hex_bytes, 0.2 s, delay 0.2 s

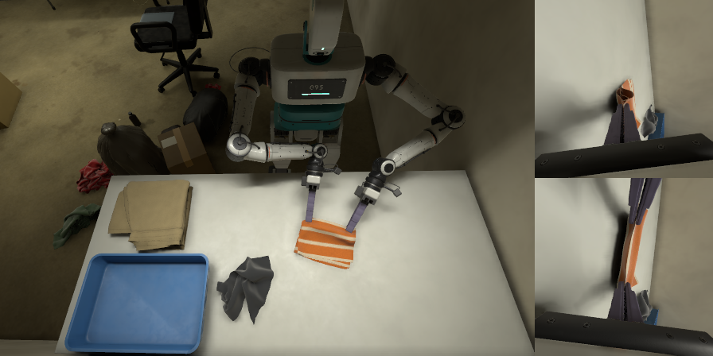R 106 1009 370, -15 50 -85, -14 -86 -48, 2. L 253 1008 327, -47 49 -73, -14 -86 -49, 3. Base. Camera 1869, -5 88 48, 100 5 0

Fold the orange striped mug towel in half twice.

80781C802800800800DB880181A7FF800800800E29800800800
